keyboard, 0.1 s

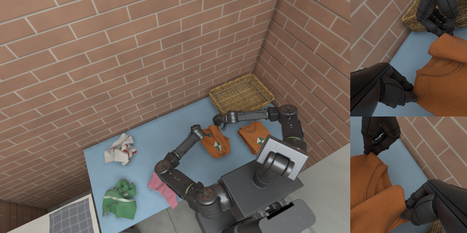R 200 1245 682, 3 100 -3, -73 5 68, 0, tips 12 33 104, 18 42 106, 3 41 105, -11 39 102, -24 40 92. L 66 1246 621, 0 100 -4, 4 -4 -100, 0, tips 13 -33 106, 18 -43 106, 4 -38 104, -11 -38 102, -24 -40 92. Base. Camera 1328, -6 85 52, 100 7 0

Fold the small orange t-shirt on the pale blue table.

R> d1 r15 i2 j1 L> a6 r15 s2 i2
